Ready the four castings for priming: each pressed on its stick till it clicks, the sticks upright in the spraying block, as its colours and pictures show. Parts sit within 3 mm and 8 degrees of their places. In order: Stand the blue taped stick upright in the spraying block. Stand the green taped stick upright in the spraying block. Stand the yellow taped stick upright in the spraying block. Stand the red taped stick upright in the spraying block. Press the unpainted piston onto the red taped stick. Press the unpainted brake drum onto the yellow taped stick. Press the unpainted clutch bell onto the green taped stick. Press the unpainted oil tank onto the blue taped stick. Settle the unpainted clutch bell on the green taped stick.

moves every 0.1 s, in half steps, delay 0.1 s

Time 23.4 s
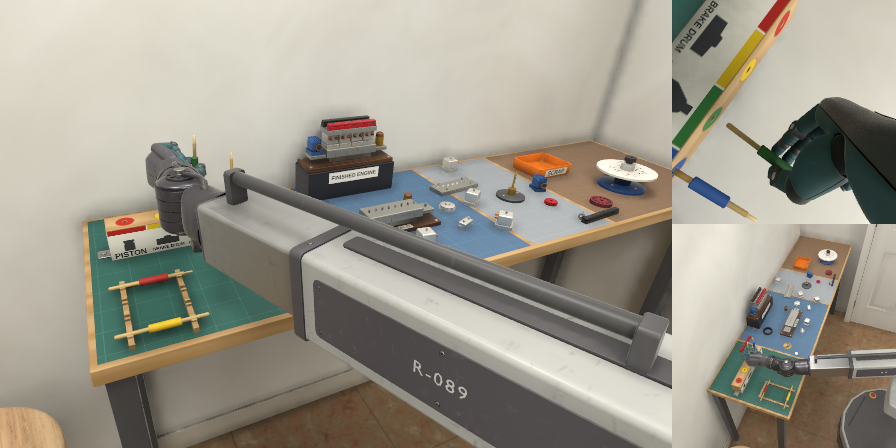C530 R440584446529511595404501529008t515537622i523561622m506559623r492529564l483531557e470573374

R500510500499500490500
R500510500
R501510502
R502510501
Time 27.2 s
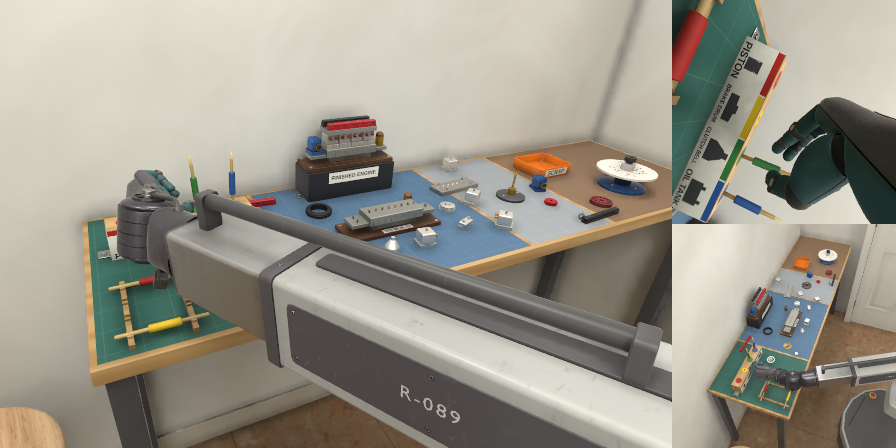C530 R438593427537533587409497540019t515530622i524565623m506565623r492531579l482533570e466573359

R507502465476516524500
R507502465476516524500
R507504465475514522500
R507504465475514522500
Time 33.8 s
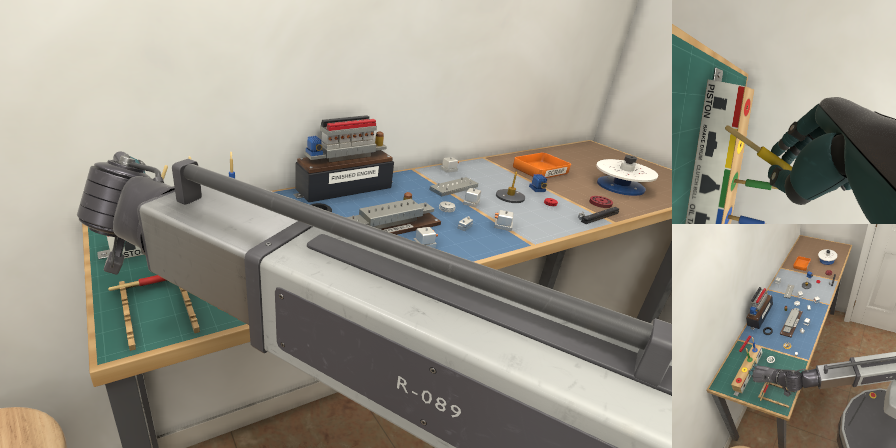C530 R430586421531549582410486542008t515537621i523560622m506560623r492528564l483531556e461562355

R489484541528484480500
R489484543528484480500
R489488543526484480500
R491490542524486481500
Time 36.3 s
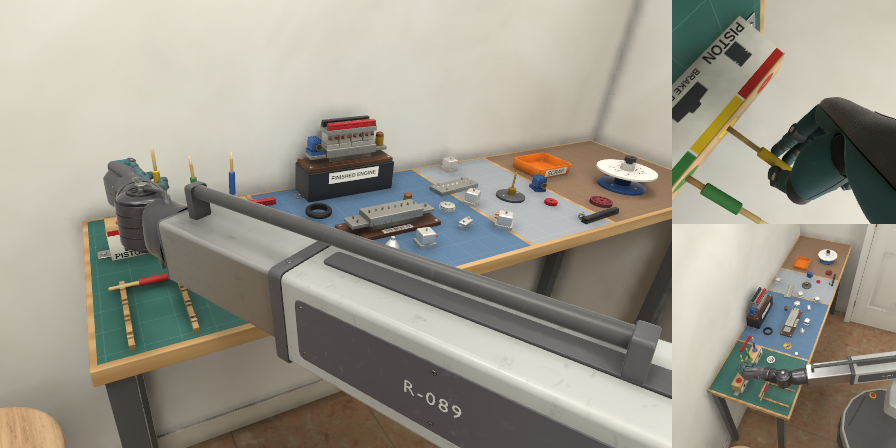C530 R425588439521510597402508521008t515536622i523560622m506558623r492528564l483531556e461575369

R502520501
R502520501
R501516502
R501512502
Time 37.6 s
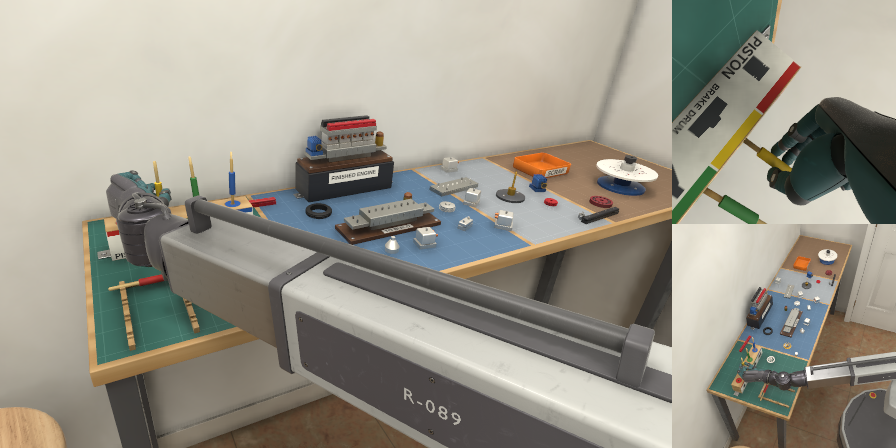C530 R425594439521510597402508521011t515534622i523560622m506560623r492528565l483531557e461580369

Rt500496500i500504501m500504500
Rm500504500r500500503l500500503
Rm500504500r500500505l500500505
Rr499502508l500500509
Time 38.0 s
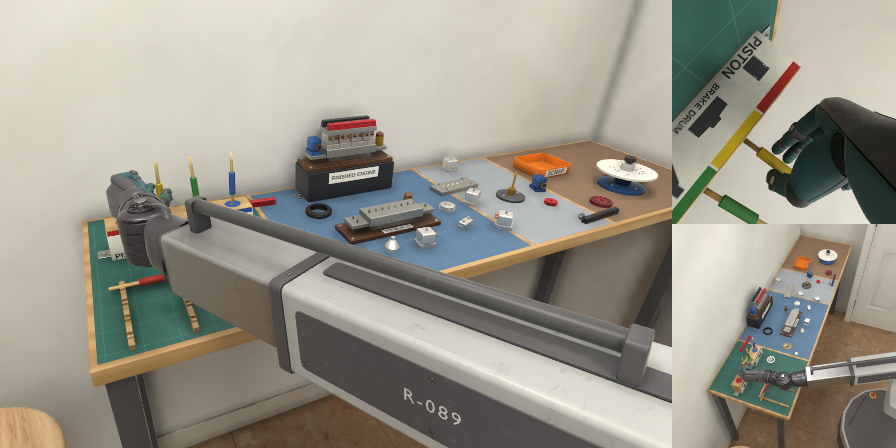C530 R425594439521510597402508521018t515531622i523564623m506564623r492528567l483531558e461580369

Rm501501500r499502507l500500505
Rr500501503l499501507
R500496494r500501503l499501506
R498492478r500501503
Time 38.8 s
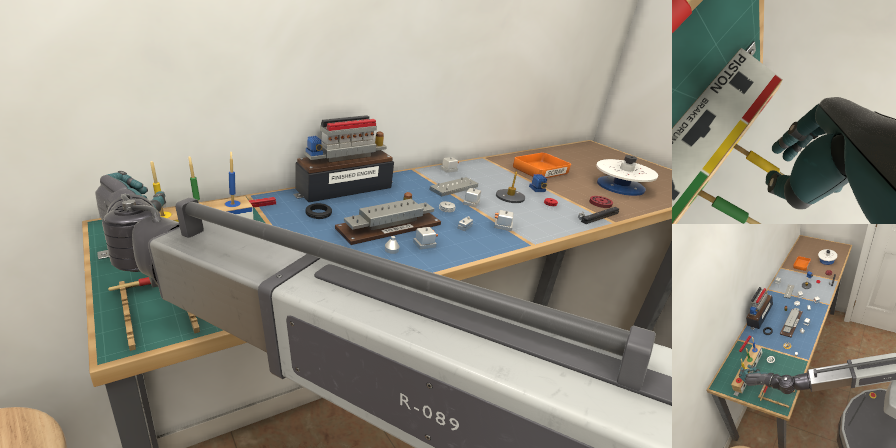C530 R424592431523514596403505522020t515530622i523565623m507565623r491531578l482532570e459577362

R506502484477514523500
R505502488477514523500
R507504488477512523500
R507504488476512524500
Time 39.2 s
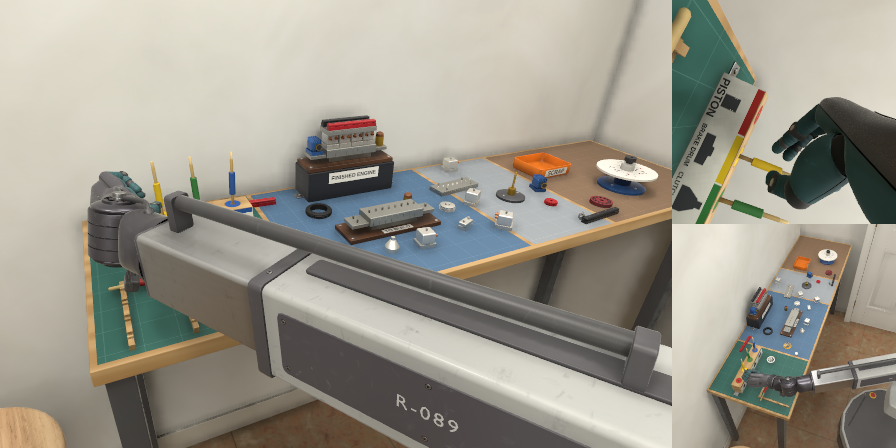C530 R425593425528533590405493532020t515530622i523565623m507565623r492532578l482532570e458573358

R507504488476514524500
R507504488477514523500
R507504488477514523500
R507504490477514523500
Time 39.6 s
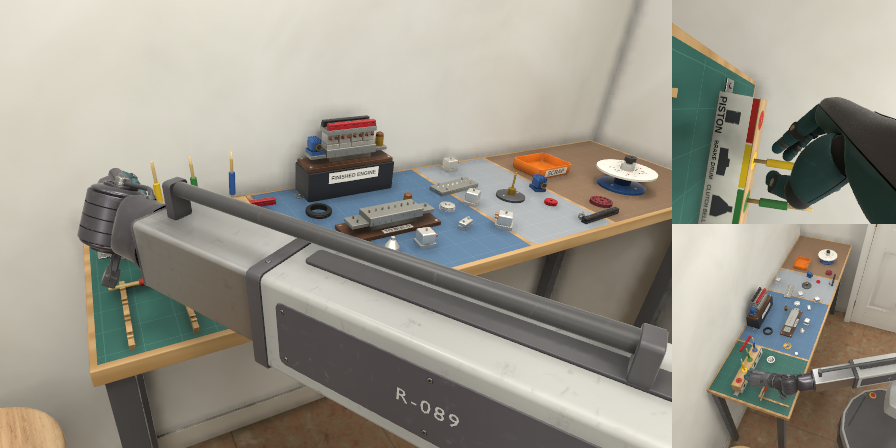C530 R426595422528554579411483543020t515530622i523565623m507565623r492532578l482532570e458568358

R509504489477514523500
R509504489476512524500
R509504489476512524500
R509504489477514523500
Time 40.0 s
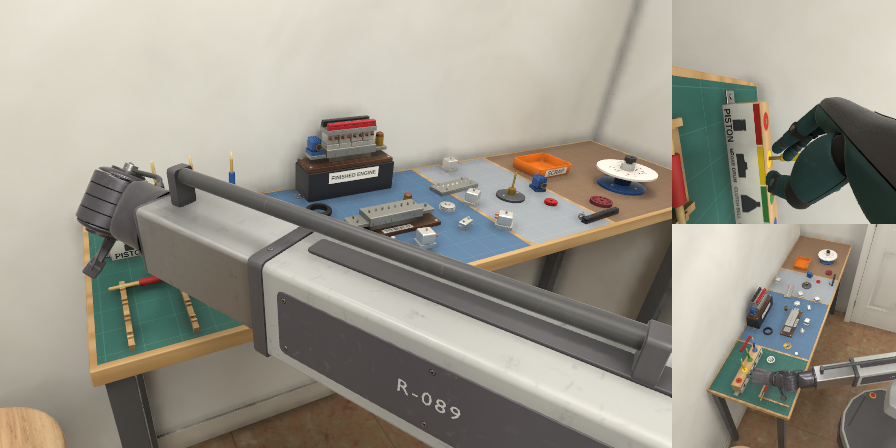C530 R427597418524572565420477555020t515530622i523565623m507565623r492532578l482532570e460564358

R509504489477514523500
R509504489477514523500
R509506489476514524500
R509506489476512524500
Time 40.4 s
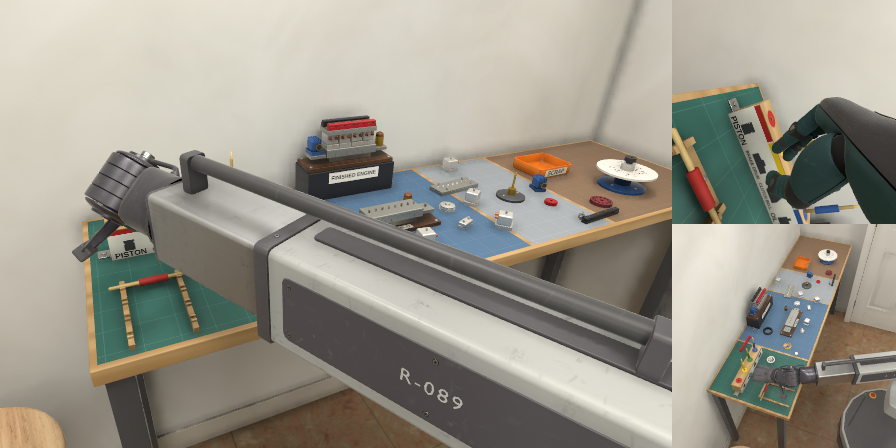C530 R429598415516586549431474568020t515530622i523565623m507565623r492532578l482532570e463561359

R509506489477512523500
R509506489477514523500
R509506489477514523500
R511506488477512523500
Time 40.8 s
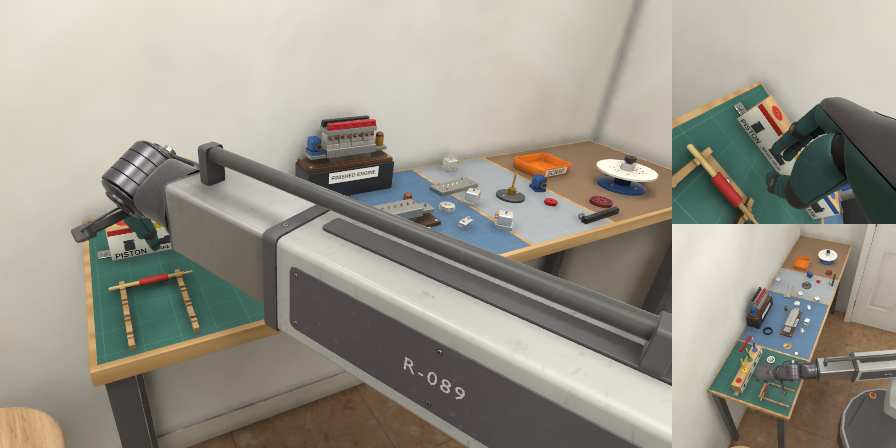C530 R430600411503595532443476579020t515530622i523565623m507565623r492532578l482532570e467559360

R512510490477512523500
R510518491479512522500
R508526491484510517500
R505534496490506509500
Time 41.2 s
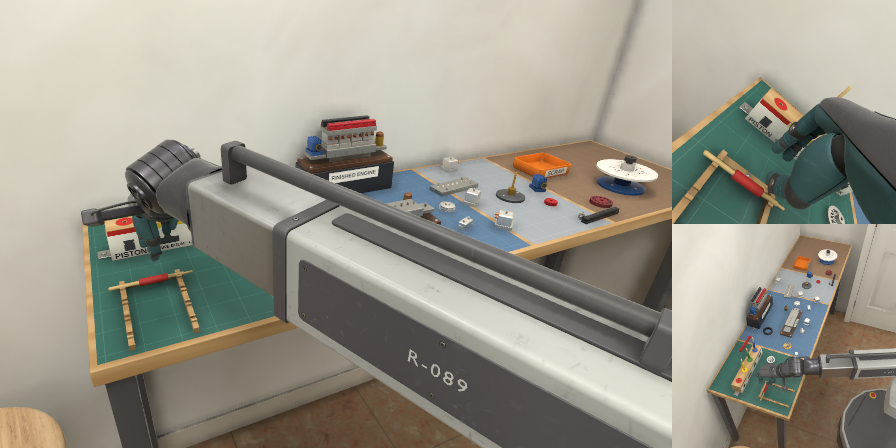C530 R431603408488598516455481587020t515530622i523565623m507565623r492532578l482532570e472560362

R502530499495502504500
R502514501
hold
hold
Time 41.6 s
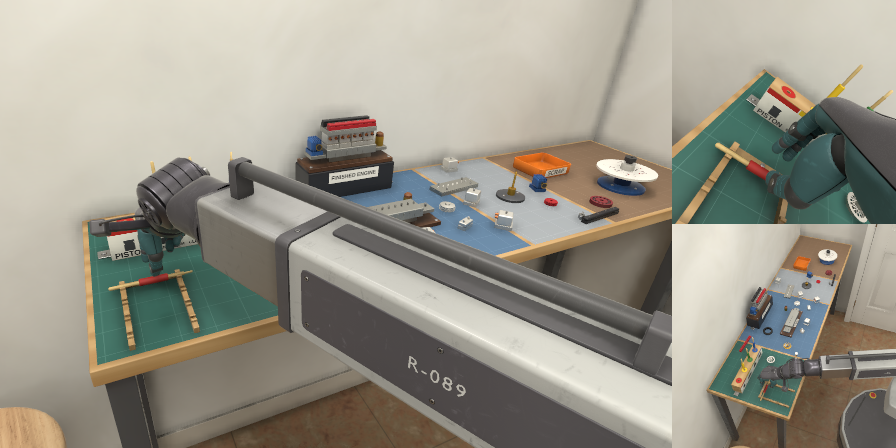C530 R432609407484598511458483589020t515530622i523565623m507565623r492532578l482532570e474564362

hold
R502518499
R502534499
R502530499502500499500
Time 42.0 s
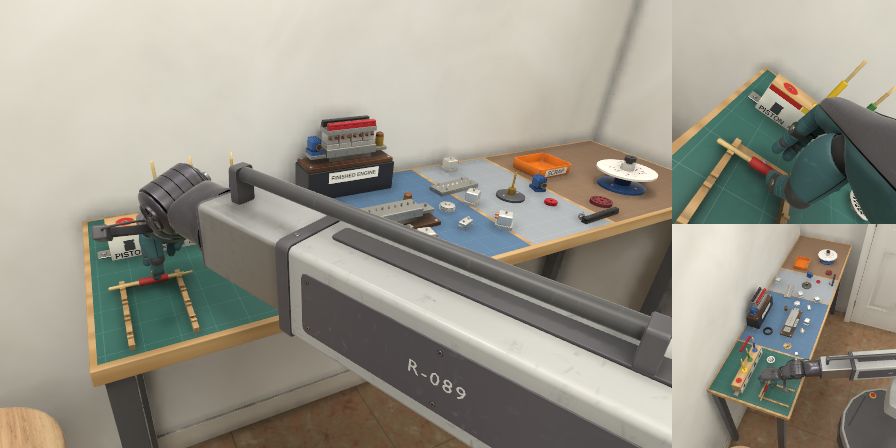C530 R432611407485598511458483589020t515530622i523565623m507565623r492532578l482532570e474566362

R502520501
R502514501
R501508502
hold
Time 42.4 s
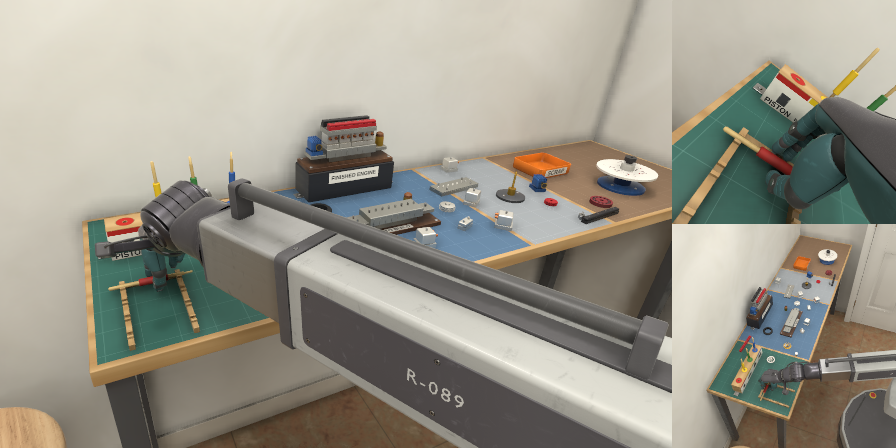C530 R432616407485598512458482589020t515530622i523565623m507565623r492532578l482532570e474570361

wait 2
Rt500504500i500495499m500496500
Rt500506500i500493499m500495500
Rm500495500
Rt500505500i500501500m500495500
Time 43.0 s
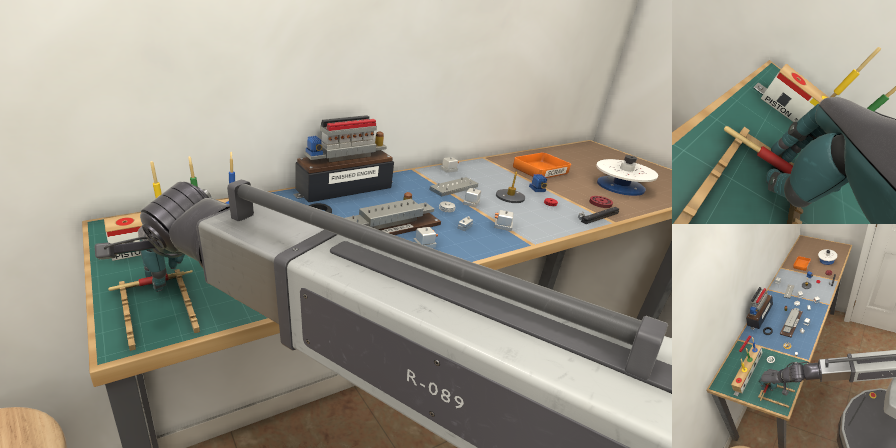C530 R432616407485598512458482589013t515533622i524561622m507562623r492532578l482532570e474571361

Rt500502500i500503501m500494500
Rt501503499i500498500m500498499
Rt501508496i499494498m499496497r500499496l501499497
Rt501509496m499495497l501499496
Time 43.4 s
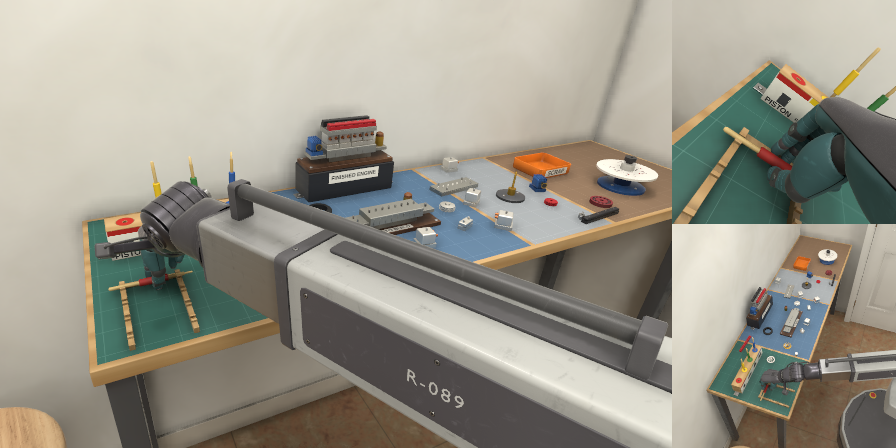C530 R432616407485598512458482589010t515536623i524562623m507560624r492532578l482532570e474570361

R502496501i499495499r500499496l502499496
R502488501r500499496l502499496
R501472502r500499496l502500496
R501456502r500499496l501499496
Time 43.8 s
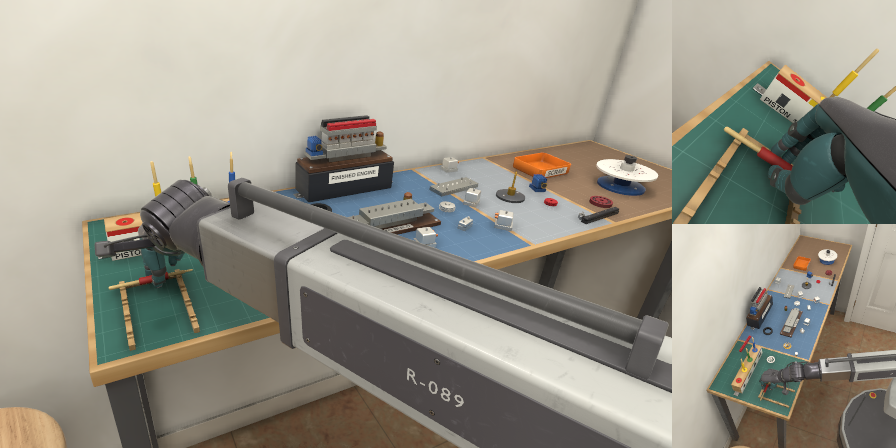C530 R432615407485598512458482589008t515537622i523560622m506559623r492530574l483531565e474570361

R497452505507496494500t501509497r500499496l501499496
R488458510517490485500r500499496l500499496
R483468513521488479500i500497499r500499496
R482476516525486478500r500499496l500501498
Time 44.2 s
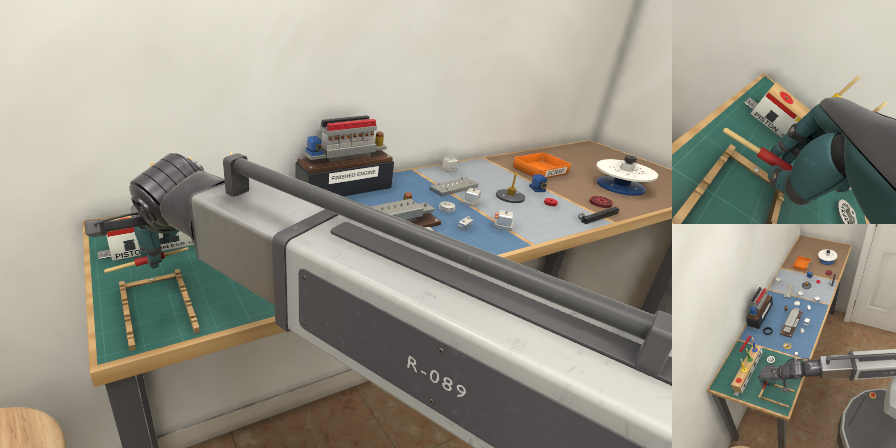C530 R431605408490598518454480586008t515536622i523559622m506559623r492529569l484530560e471562361

R483480515525486478500r500500496
R483482513525486478500
R483482513526486480500
R485482515526486480500r500500497l501500500
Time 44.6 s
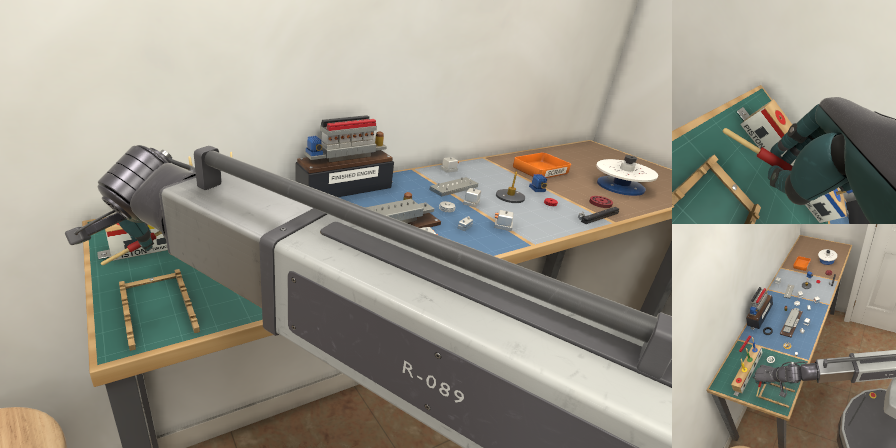C530 R427600411504593536441473576008t515536622i524559622m506559623r492529566l483531557e465561359

R485482515525486478500
R483482515525486478500
R483484515525486478500
R485484515525486478500
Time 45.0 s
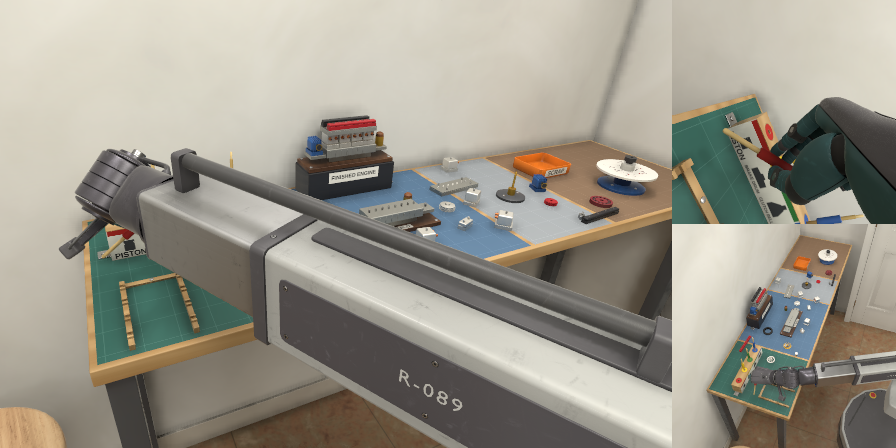C530 R424596415513583554429470563008t515536622i524559622m506559623r492529565l484531557e460561358

R485482515527486478500
R483482515525486478500
R483484515525486478500
R485484515525486478500
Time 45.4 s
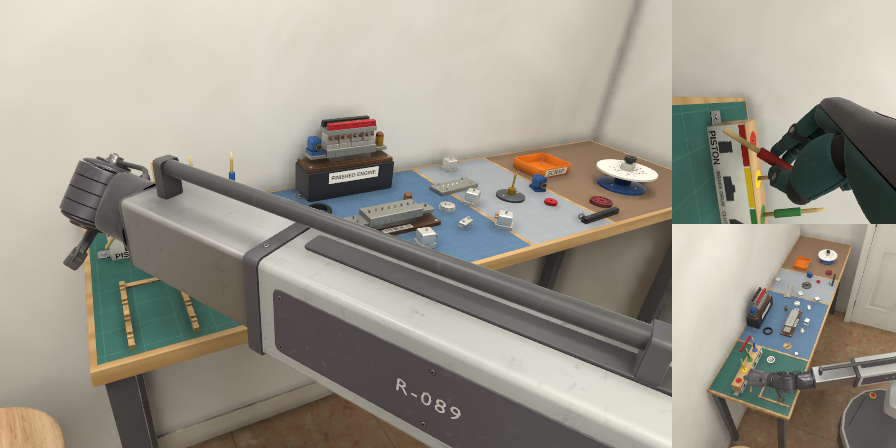C530 R420591419520568571417473549008t515536622i524559622m506559623r492529565l484531557e456563357

R485484515525486478500
R486484516525484478500
R488484516525484478500
R488484518525486478500
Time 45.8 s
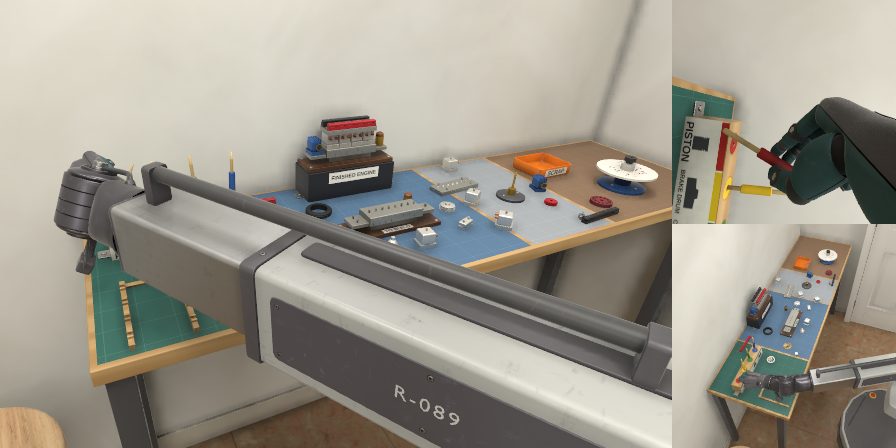C530 R416586422521546586407481533008t515536622i524559622m506559623r492529565l484531557e453565358

R487484518526486480500
R486484516526486480500
R488486516525486478500
R489488520523486479500
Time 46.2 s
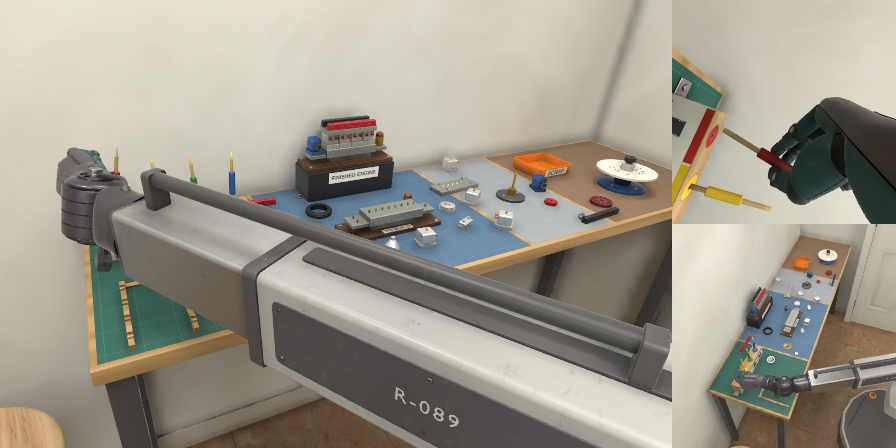C530 R413583426518528594403490521008t515536622i524559622m506559623r492529565l484531557e452567359

R492500523518490484500
R497514528512494490500
R502518522
R503510512
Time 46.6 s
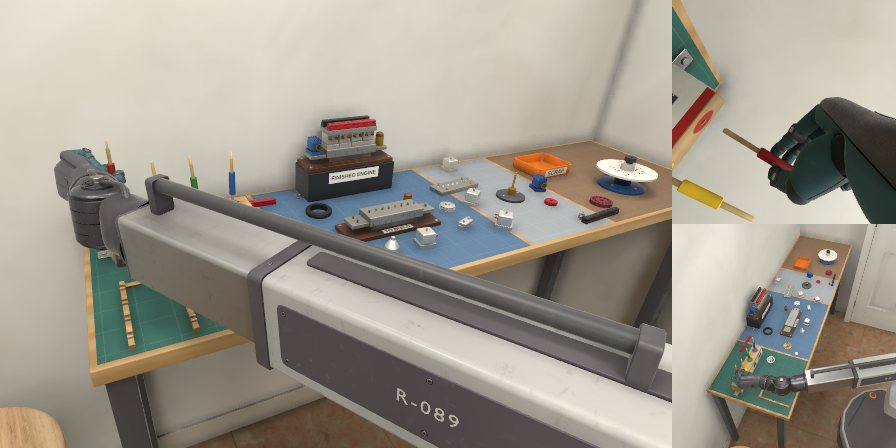C530 R411582431513512598401500513008t515536622i524559622m506559623r492529565l484531557e452571364

hold
hold
R501506502
R501514504
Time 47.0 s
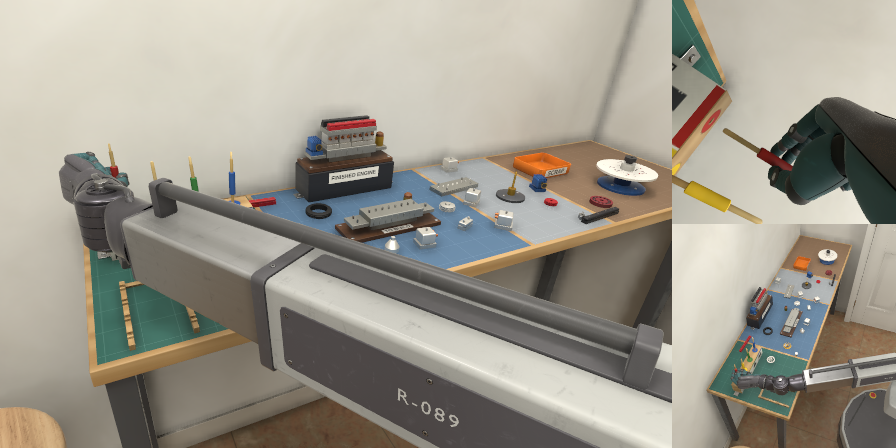C530 R411584432513512598401500513008t515536622i524559622m506559623r492529565l484531557e452573365

R501514504
R501512502498500501500
R501512502
R502510501
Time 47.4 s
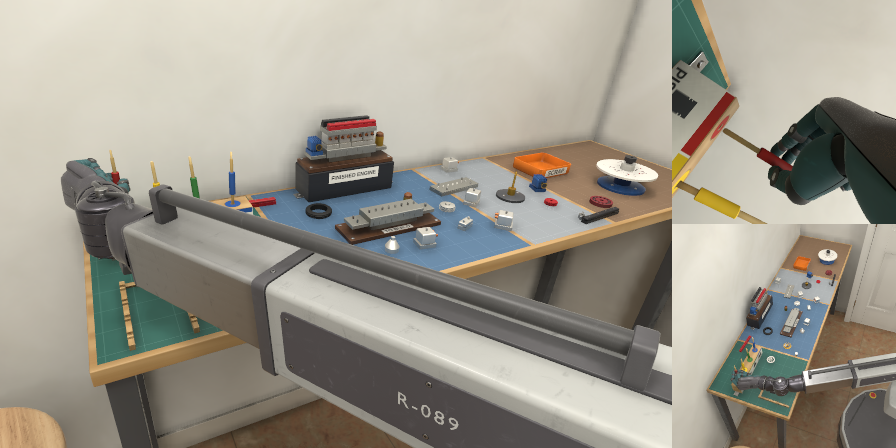C530 R411587432513512598401500513008t515536622i524559622m506559623r492529565l484531557e452575365

R502504501
hold
hold
R501508502
R501516502
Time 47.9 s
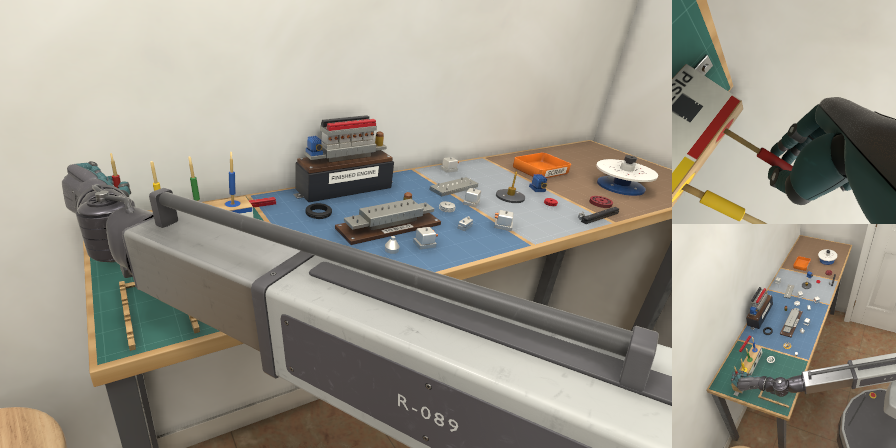C530 R411588432513512598401500513008t515536622i524559622m506559623r492529565l484531557e452576365

R502520501
R502520501
R502516501
R501510502
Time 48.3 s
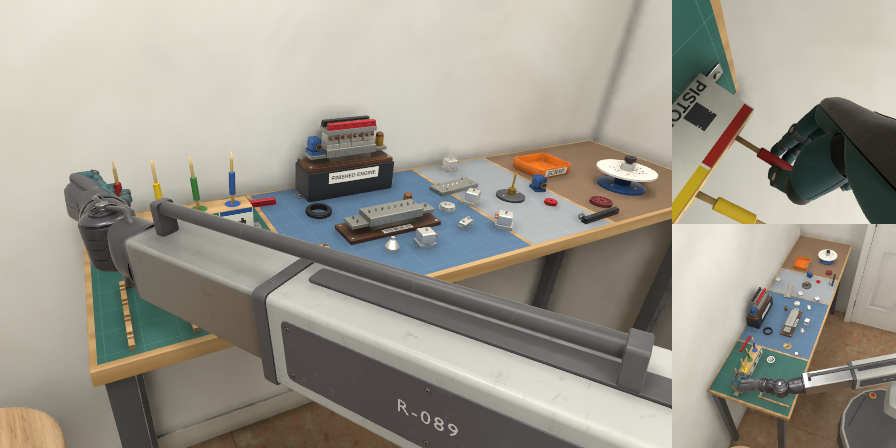C530 R411592432513512598401500513008t515536622i524559622m506559623r492529565l484531557e452579365

R501504502t500508497i499496499m500495498
hold
hold
Rt500504499i500498500m500497499r500500499
R502500501t501500500i501500500m499500500r500500501l500501500
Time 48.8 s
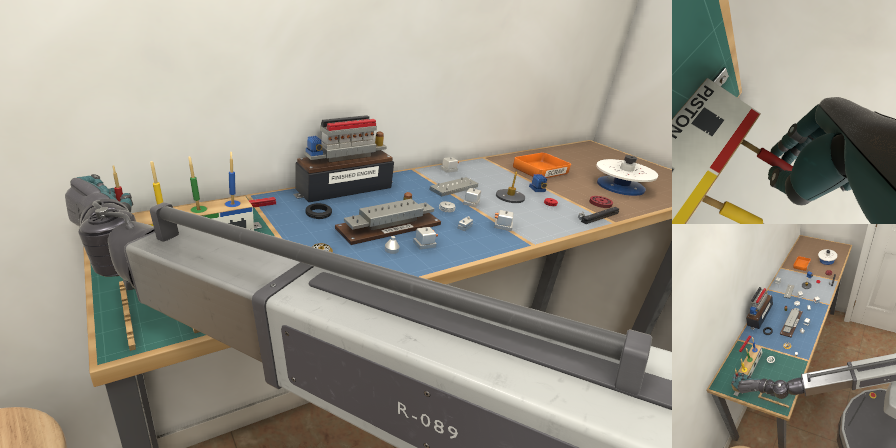C530 R411593432513512598401500513008t514536622i523559622m506559623r492529565l484531557e452581365

Rt500499500i500501500m500501500r499500500l499500500
Ri500501500m500501500r500500499l500499500
Ri500501501m500501500r500500499l501500500
Rt500499500i500502501m500502500l501500500
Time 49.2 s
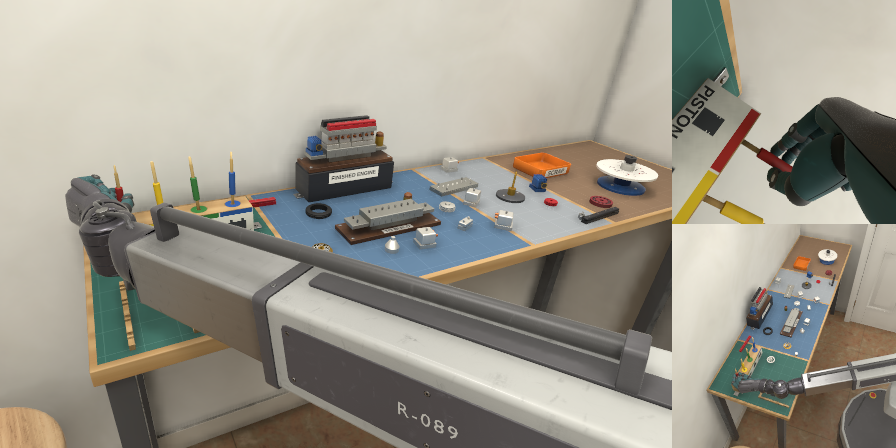C530 R411594432513512598401500513011t515534622i524560622m506560623r492528565l483531556e452581365

Rt500495500i500505501m500505500r500500501l500500501
Rt500492500i500508501m500508500r499501505l500500502
Ri500507500r499501506l499500507
Ri500504500l500500508
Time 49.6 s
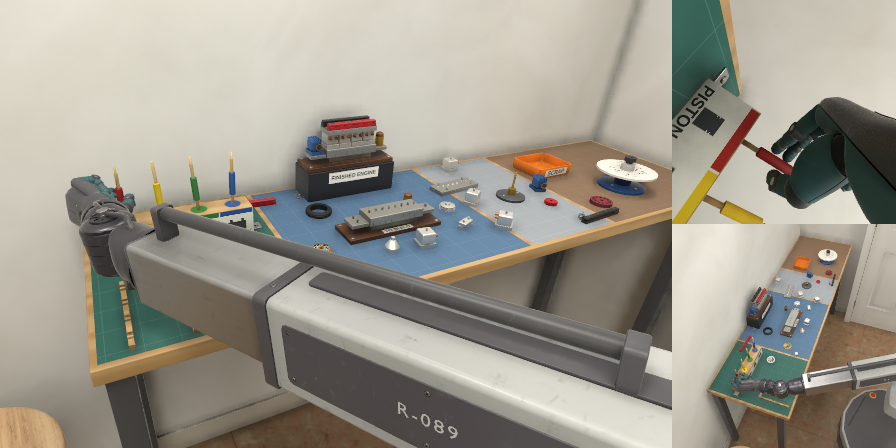C530 R411594432513512598401500513020t515530622i524565623m506565623r492529566l483530557e452581365

Rr500501504l499502510
Rr500501503
Rr500501503l500501505
Rr500501503l500501504
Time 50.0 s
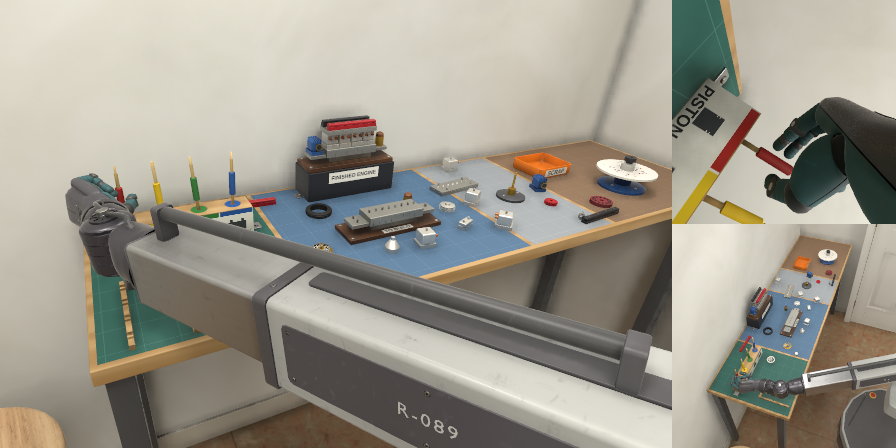C530 R411594432513512598401500513027t515526622i524569623m506569623r492530574l482532567e452581365

Rr500501503l500501502
Rl500501502
hold
hold
R500496492
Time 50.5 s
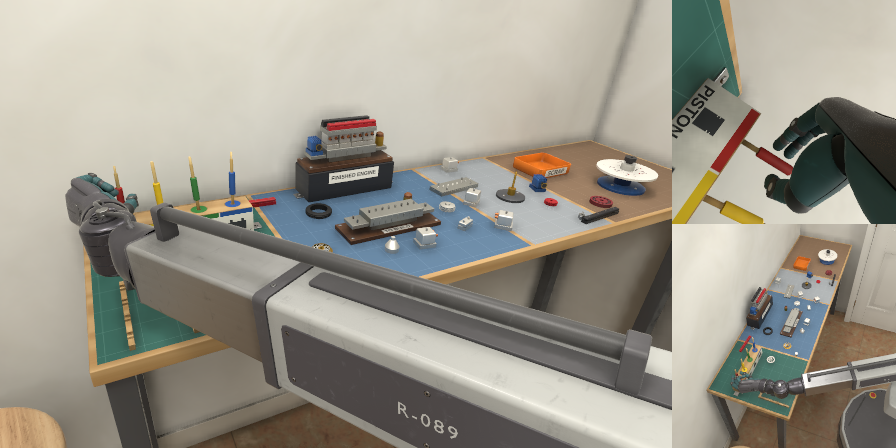C530 R411594432513512598401500513028t515526622i524569623m506569623r492532578l481532570e452581365

R497492476
R504488463497502503500
R519484457491506507500
R536482465484510511500
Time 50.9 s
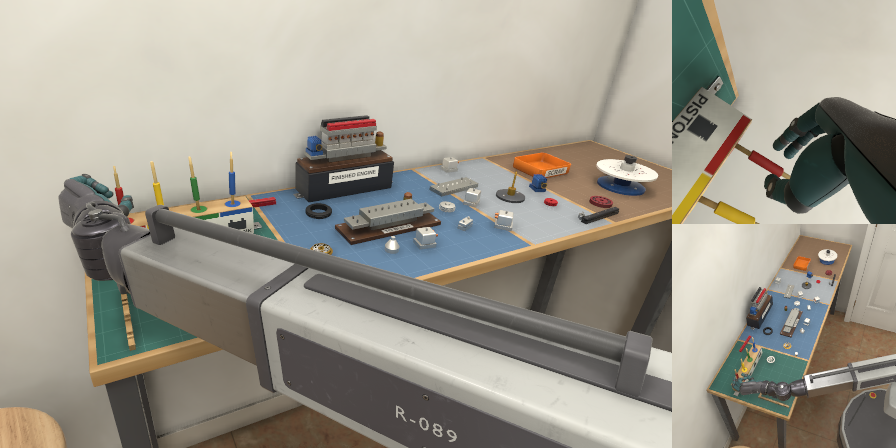C530 R411592427513513598401499513028t515526622i524569623m506569623r492532578l481532570e452579361

R553484483478514517500
R562486497474518518500
R563486501474518518500
R562486499474518518500
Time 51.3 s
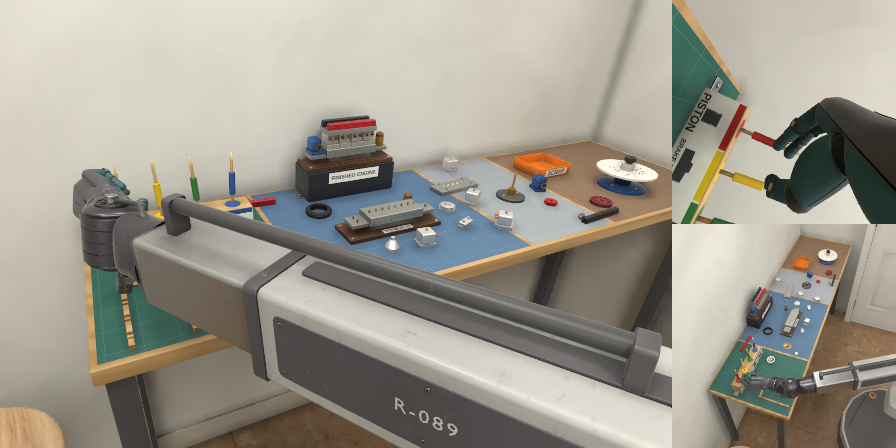C530 R421589422520530593403491524028t515526622i524569623m506569623r492532578l481532570e459571356

R564486498474518518500
R565486500474518520500
R563486501474518518500
R563486501476518517500
